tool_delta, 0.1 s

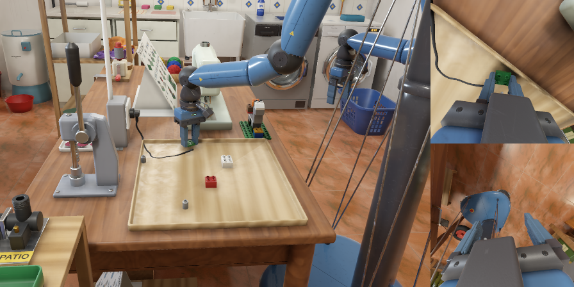R 493 472 1432, 0 100 0, 73 0 68, 94. L -67 567 1194, 0 100 1, 83 0 55, 31. Base. Camera 1353, 2 43 90, 100 -4 0

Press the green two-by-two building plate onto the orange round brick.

R500500500 L497510467500500502489 B500500500
